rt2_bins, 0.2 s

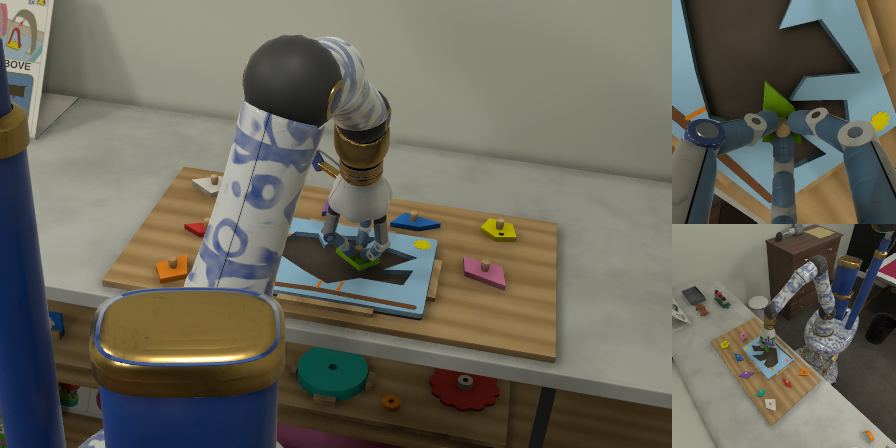R 451 -215 862, 22 -8 -97, 16 -98 11, 10, tips 0 -14 145, 11 6 145, -11 6 146. Base. Camera -717 -37 1643, 84 -10 -53, -8 -99 6

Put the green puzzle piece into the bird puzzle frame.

0 128 128 126 129 130 132 255 128 128 128 128 128 128 128 128 128 128 128 128
